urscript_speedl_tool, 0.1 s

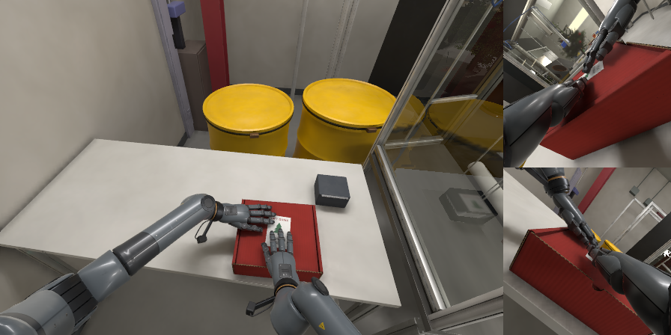R 77 716 263, 2 95 31, 6 -31 95, 28, tips 58 103 74, 33 143 97, 6 153 101, -22 144 97. L -17 721 404, 29 95 14, -95 30 -9, 28, tips 58 -103 74, 33 -143 97, 6 -153 101, -22 -144 97. Base. Head 7 46. Camera 769, 0 72 70, 100 0 0

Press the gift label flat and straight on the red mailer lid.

speedl(in_tool([0.010, 0.016, 0.010, 0.00, 0.00, 0.00]), a=5) # right
rq_move(182) # right
set_thumb([0.000, 0.000, 0.000]) # right
set_index([0.000, 0.000, 0.000]) # right
set_middle([0.000, 0.000, 0.000]) # right
set_ring([0.000, 0.000, 0.000]) # right
speedl(in_tool([0.000, 0.000, 0.000, 0.00, 0.00, 0.00]), a=5) # left
rq_move(186) # left
set_thumb([0.000, 0.000, 0.000]) # left
set_index([0.000, 0.000, 0.000]) # left
set_middle([0.000, 0.000, 0.000]) # left
set_ring([0.000, 0.000, 0.000]) # left
set_base([0.000, 0.000, 0.00])
set_head([0.00, 0.00])
